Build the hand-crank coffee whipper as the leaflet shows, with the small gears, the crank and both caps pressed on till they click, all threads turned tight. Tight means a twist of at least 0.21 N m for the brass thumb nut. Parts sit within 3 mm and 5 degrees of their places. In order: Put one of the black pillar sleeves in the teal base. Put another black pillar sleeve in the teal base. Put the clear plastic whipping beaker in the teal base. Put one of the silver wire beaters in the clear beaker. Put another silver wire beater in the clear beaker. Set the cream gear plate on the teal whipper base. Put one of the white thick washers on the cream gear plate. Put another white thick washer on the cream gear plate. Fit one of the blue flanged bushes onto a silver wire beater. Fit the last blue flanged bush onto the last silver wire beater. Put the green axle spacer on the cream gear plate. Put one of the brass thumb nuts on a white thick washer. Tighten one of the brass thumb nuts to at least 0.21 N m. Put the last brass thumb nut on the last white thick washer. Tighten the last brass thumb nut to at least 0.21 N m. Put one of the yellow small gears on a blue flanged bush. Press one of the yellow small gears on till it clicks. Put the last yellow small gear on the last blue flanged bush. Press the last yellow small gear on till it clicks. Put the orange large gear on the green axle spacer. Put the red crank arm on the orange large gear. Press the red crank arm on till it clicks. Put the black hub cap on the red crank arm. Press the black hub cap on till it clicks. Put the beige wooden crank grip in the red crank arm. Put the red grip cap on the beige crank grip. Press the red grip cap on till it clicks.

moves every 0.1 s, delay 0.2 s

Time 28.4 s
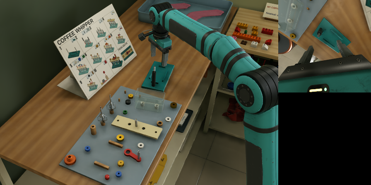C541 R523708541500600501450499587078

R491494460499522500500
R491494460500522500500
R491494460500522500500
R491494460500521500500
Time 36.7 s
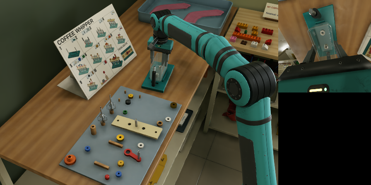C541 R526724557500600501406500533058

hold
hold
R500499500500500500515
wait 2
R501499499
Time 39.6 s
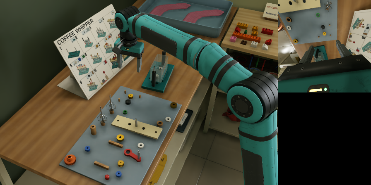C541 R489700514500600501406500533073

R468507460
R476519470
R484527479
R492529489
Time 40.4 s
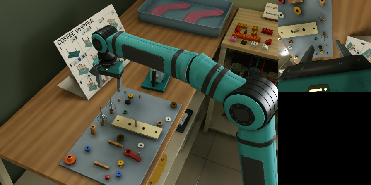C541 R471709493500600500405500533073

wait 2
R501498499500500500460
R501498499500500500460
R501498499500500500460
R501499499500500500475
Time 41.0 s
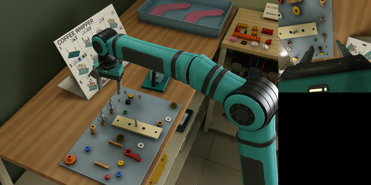C541 R471711493500600500405500532073

hold
hold
R501502499
R501509499
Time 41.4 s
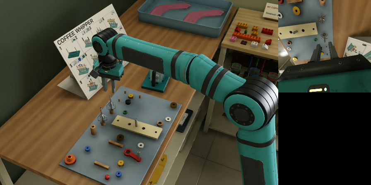C541 R471711493500600500405500532026

R501518499
R501524499
R501524499
R501519499
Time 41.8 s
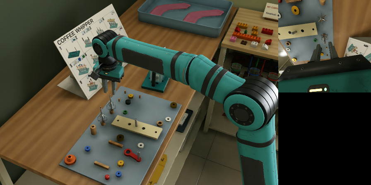C541 R471714493500600500405500532026

R501511499
hold
hold
hold
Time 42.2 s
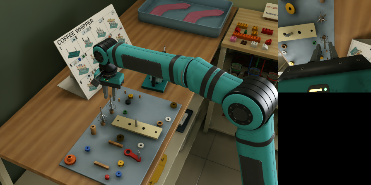C541 R471722493500600500405500532026

R500498499500500500474
hold
hold
hold
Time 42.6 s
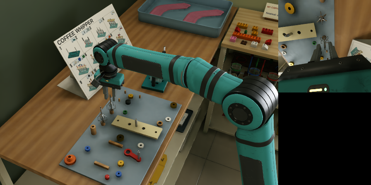C541 R471722493500600500405500532016

hold
hold
R501483500
R503467502
R511452510501500501500
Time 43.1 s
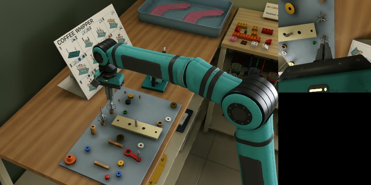C541 R471722493500600499405501532004

R521449521
R532456533
R540467542
R544475546
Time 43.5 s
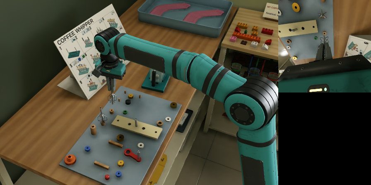C541 R474709496500600500405500532004

R546478548501500499500
R546478548
R546479548
R546479548501501500500
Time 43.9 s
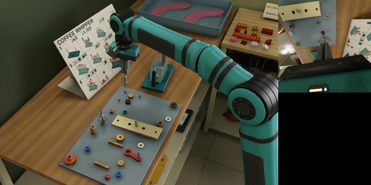C541 R488699512500600500405500532004

R546479548
R546478548502500500500
R545480547
R541486542
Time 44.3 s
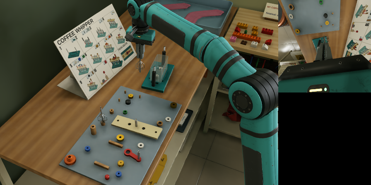C541 R505692529500600500406500533004

R535495535
R525508525
R517519516
R509523508
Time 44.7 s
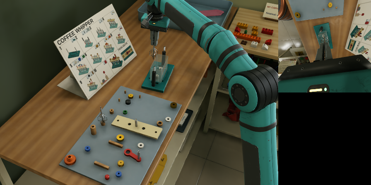C541 R519687544500600502405499533004

R505521503
R502514500
hold
hold
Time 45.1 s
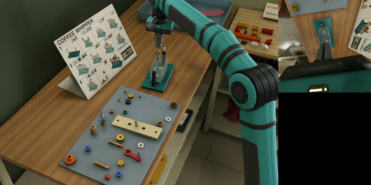C541 R523695549500600502405500533004

hold
R501502499
R501507499
R501511499
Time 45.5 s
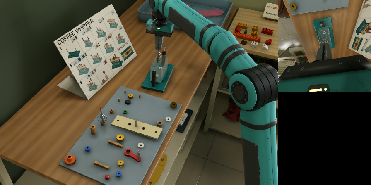C541 R523696549500600502405500533004

R501513499
R501513499
R501514499
R501513499
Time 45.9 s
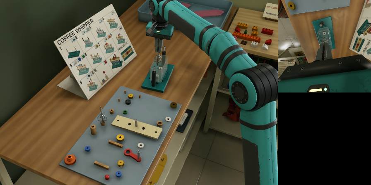C541 R523701549500600502405500533004

R501513499
R501514499
R501514499
R501514499
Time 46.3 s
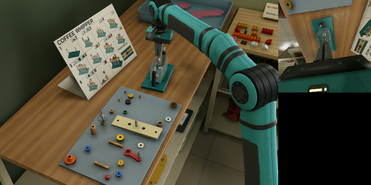C541 R523706549500600502405500533004

R501514499
R501515499
R501515499
R501516499
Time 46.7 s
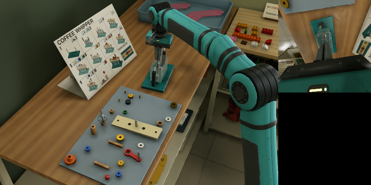C541 R523712549500600502405500533004

R501515498
hold
R500504499
hold
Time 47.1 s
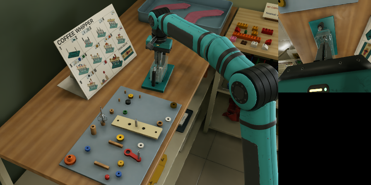C541 R524718549500600502405500533004

hold
R501498499
hold
R500498499500500498500
R499499500499500497500
R498499500499500495500
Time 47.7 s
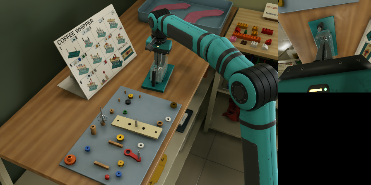C541 R523719549500600502405500533004

R498500501498500495500
R498499500498500495500
R498499500499500496500
hold
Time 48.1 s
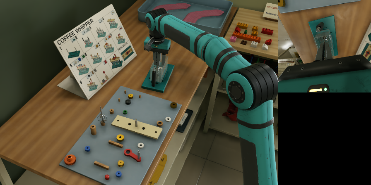C541 R523719549505600500406505533004

R499499499500500499500
hold
hold
R501498499
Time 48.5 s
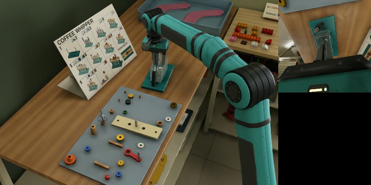C541 R522719550509600499406509533005

R501498499500500500520
hold
hold
hold
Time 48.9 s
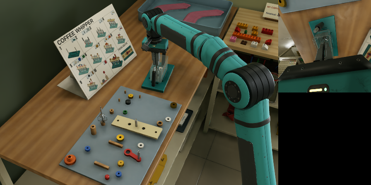C541 R522719550509600499406509532006

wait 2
R500484498
R498469495
R489457484501500501500
R479458470
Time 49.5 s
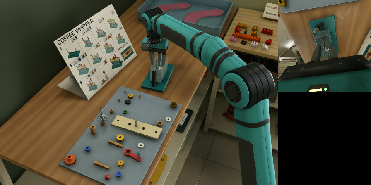C541 R522718550509600499406509532025

R469469457500500502500
R463482450500500502500
R460491447
R459493446500500502500
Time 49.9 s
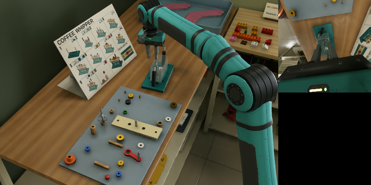C541 R515705541508600500406508532025

R459494445500500502500
R460494445500500503500
R460494445
R459493445500500503500
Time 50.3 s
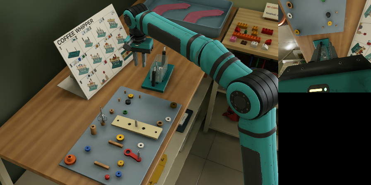C541 R501702523506600500406506533025

R459494446
R459494446499500503500
R459494446
R460494446500500502500
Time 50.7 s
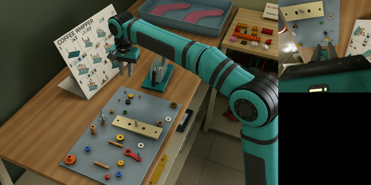C541 R486701504504600500406503533025

R461497448500500502500
R465502452500500503500
R472514462
R481525473
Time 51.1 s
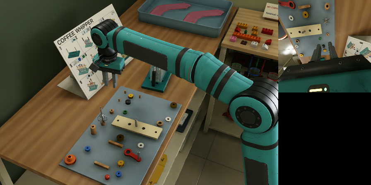C541 R471699486502600500406502533025

R490529485
R496525493
R500515497
hold
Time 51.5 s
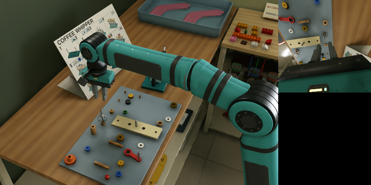C541 R463707475500600500406500533025

hold
hold
R501506500
R501514500
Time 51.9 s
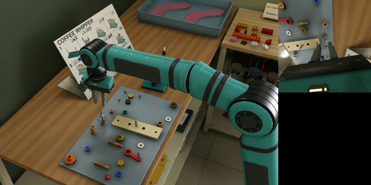C541 R463711475500600500406500533025

R501523500
R501525499
R501522499
R501515499
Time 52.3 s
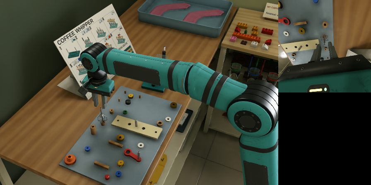C541 R463716475500600500406500533025

R501508499
R501502499
hold
hold
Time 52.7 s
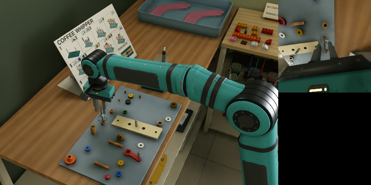C541 R463722475500600500406500533025

R501498499500500500476
hold
hold
hold
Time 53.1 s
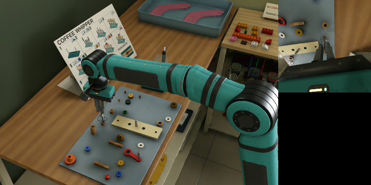C541 R463722475500600500406500533005

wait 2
R501483500
R502468502
R509453511
R518452523
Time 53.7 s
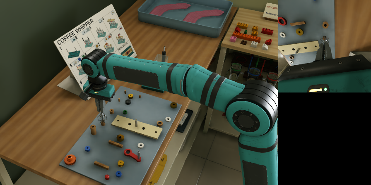C541 R463720475500600499406500533004

R529460537
R535472546
R539481551
R540484553500500500500
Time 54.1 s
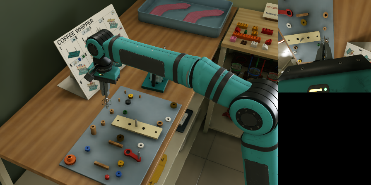C541 R469705484500600500406500533004

R541484553
R541485553
R540485553
R540485553
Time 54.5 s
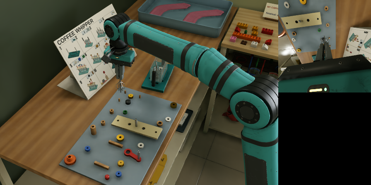C541 R483699503499600499406500533004

R540484553500500500500
R541485553
R541485553
R540485553
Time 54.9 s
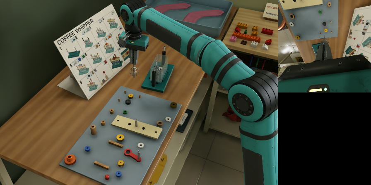C541 R496695519499600499406500533004

R540485553
R540484553
R540485552500500500500
R539486551
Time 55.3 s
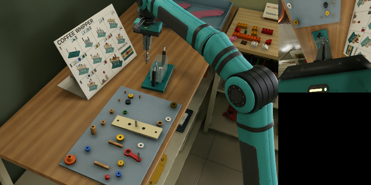C541 R511690541499600498405500533004

R534494544
R528502535
R519513523
R513521515
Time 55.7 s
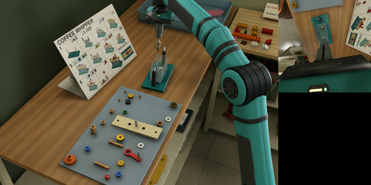C541 R524686558499600498406499533004

R507523507
R504522503
R502513500500500500500
R501506499
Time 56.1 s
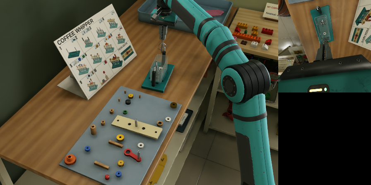C541 R529694564499600498406500533004

hold
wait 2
R501502499
R501507499
R501511499
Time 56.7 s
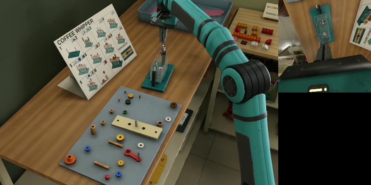C541 R529697564499600498406500533004

R501513499
R501513499
R501513499
R501513499
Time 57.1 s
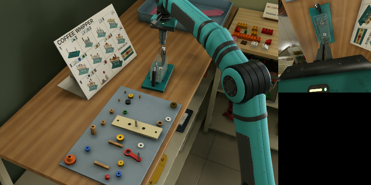C541 R529700564499600498406500533004

R501514498
R501514499
R501514499
R501514499
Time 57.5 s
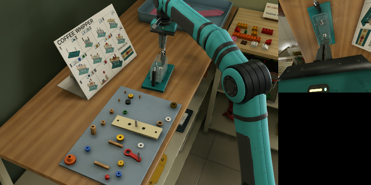C541 R529706564499600498406500533004

R501513499
R501514499
R501516499
R501516499
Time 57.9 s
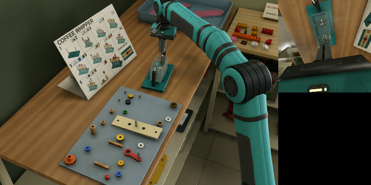C541 R529711564499600498406500533004

R501515499
R501509499
hold
hold
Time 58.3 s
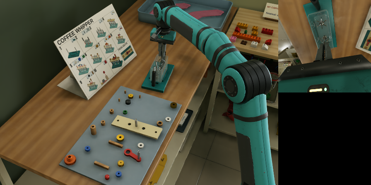C541 R529717564499600498406500533004

hold
R500499499500500499500
R499499499499500497500
R497499500499500495500
R497499500498500495500
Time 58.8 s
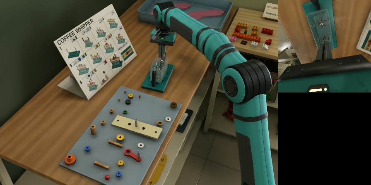C541 R529719564500600498406500533004

R497500500498500495500
R498500500498500496500
hold
R500498499500500499500
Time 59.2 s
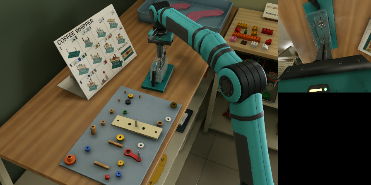C541 R528719564506600496406507533004

hold
hold
hold
R501498499500500500520
